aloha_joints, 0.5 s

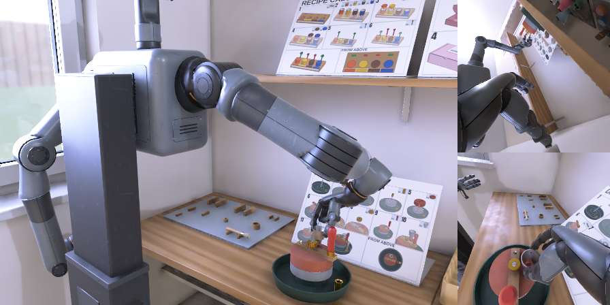R joints 1 67 -19 101 103 -73 -45, 383 -333 150, -43 12 -90, 47 88 -10, 20, tips 17 21 123, 25 69 125, 6 45 63, -14 43 56. L joints -53 13 -20 63 -10 104 -91, 91 265 114, 88 34 32, -28 93 -22, 96, tips 17 13 122, 29 -106 123, 6 -107 125, -18 -107 121. Torso joints 851. Base. Camera -547 -792 614, 73 64 -23, 66 -75 0
[-0.922, 0.232, -0.345, 1.094, -0.166, 1.807, -1.580, 1.00, 0.017, 0.013, 0.122, 0.029, -0.106, 0.123, 0.006, -0.107, 0.125, -0.018, -0.107, 0.121, 0.010, 1.165, -0.332, 1.759, 1.799, -1.269, -0.778, 0.21, 0.017, 0.021, 0.123, 0.025, 0.069, 0.125, 0.006, 0.045, 0.063, -0.014, 0.043, 0.056, 0.851, 0.000, 0.000, 0.000]

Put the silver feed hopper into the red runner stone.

[-0.922, 0.232, -0.345, 1.093, -0.166, 1.808, -1.580, 1.00, 0.017, 0.013, 0.122, 0.029, -0.106, 0.124, 0.006, -0.107, 0.125, -0.018, -0.107, 0.121, 0.000, 1.179, -0.349, 1.801, 1.731, -1.223, -0.744, 0.05, 0.019, 0.031, 0.122, 0.024, 0.057, 0.122, 0.006, 0.045, 0.063, -0.013, 0.043, 0.056, 0.851, 0.000, 0.000, 0.000]
